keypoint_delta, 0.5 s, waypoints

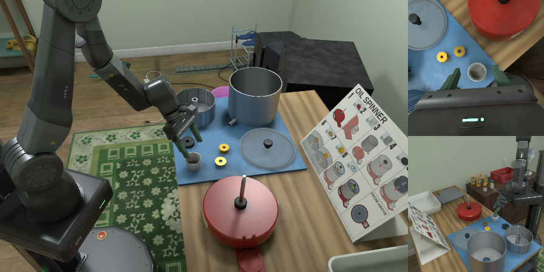R -43 744 715, 42 88 -23, -47 0 -88, 75. Base. Camera 1688, 0 70 72, 100 1 0

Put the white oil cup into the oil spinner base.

R499576498500500500500500500 B500500500
